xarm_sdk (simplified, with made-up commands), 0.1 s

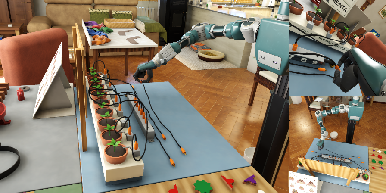R 564 -378 893, 18 -4 -98, 91 -37 18, 1, tips 17 35 106, 18 58 108, 6 45 63, -10 42 56, -22 41 51. Base. Camera 998 841 1414, -32 -85 -42, -94 33 5
arm.set_servo_cartesian([564.3, -377.9, 892.8, 169.7, -1.8, 68.0])
arm.set_gripper_position(9)
arm.move_thumb(17.3, 35.1, 106.3)
arm.move_index(18.3, 57.7, 107.9)
arm.move_middle(6.2, 44.6, 62.8)
arm.move_ring(-10.3, 41.6, 56.2)
arm.move_little(-21.9, 41.4, 51.2)
base.move(0.0, 0.0, 0.0)

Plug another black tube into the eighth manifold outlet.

arm.set_servo_cartesian([577.9, -361.3, 898.3, 169.1, -11.1, 64.5])
arm.set_gripper_position(2)
arm.move_thumb(18.3, 43.4, 102.1)
arm.move_index(19.8, 49.8, 103.9)
arm.move_middle(6.2, 43.9, 63.3)
arm.move_ring(-10.2, 43.5, 55.3)
arm.move_little(-21.5, 41.5, 51.0)
